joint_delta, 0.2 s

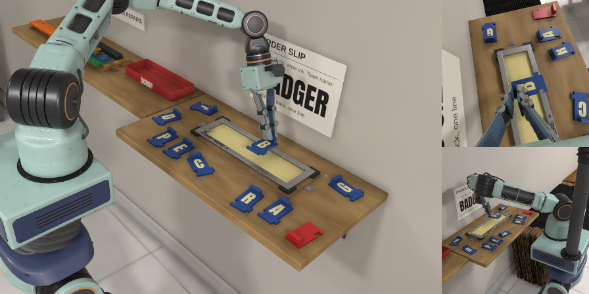R joints -41 70 -75 90 -131 -63 51, 564 -121 80, -5 -38 -92, -100 -4 7, 9. Torso joints 426. Base. Camera -285 -796 752, 58 59 -56, 73 -68 6

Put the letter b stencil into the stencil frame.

R455510496481491462559491 B500500500
